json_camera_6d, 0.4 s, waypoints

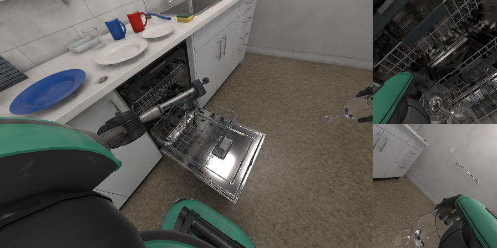R 576 -54 406, 29 21 93, 23 -96 15, 69, tips 16 6 125, 21 89 125, 3 90 125, -12 84 122, -28 87 109. L -10 -101 756, 7 57 82, 80 45 -39, 48, tips 15 -15 123, 23 -84 125, 6 -74 123, -10 -43 56, -22 -42 51. Base. Head 32 40. Camera 1162, -14 -59 -79
{"right": {"position": [0.576, -0.054, 0.406], "rotation": [-0.929, -0.171, 0.328, 0.230, -0.962, 0.150], "gripper": 0.069, "thumb": [0.016, 0.006, 0.125], "index": [0.021, 0.089, 0.125], "middle": [0.003, 0.090, 0.125], "ring": [-0.012, 0.084, 0.122], "little": [-0.028, 0.087, 0.109]}, "left": {"position": [-0.010, -0.101, 0.756], "rotation": [0.591, -0.684, 0.427, 0.803, 0.454, -0.386], "gripper": 0.048, "thumb": [0.015, -0.015, 0.123], "index": [0.023, -0.084, 0.125], "middle": [0.006, -0.074, 0.123], "ring": [-0.010, -0.043, 0.056], "little": [-0.022, -0.042, 0.051]}, "base": [0.000, 0.000, 0.000], "head": [0.558, 0.696]}

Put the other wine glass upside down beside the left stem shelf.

{"right": {"position": [0.589, 0.001, 0.478], "rotation": [-0.929, -0.172, 0.327, 0.229, -0.963, 0.144], "gripper": 0.054, "thumb": [0.017, 0.036, 0.121], "index": [0.021, 0.074, 0.125], "middle": [0.004, 0.080, 0.124], "ring": [-0.012, 0.081, 0.122], "little": [-0.027, 0.087, 0.109]}, "left": {"position": [0.003, -0.049, 0.829], "rotation": [0.590, -0.689, 0.421, 0.805, 0.455, -0.381], "gripper": 0.034, "thumb": [0.017, -0.032, 0.121], "index": [0.023, -0.071, 0.124], "middle": [0.006, -0.069, 0.122], "ring": [-0.011, -0.042, 0.056], "little": [-0.021, -0.041, 0.052]}, "base": [0.000, 0.000, 0.000], "head": [0.557, 0.695]}
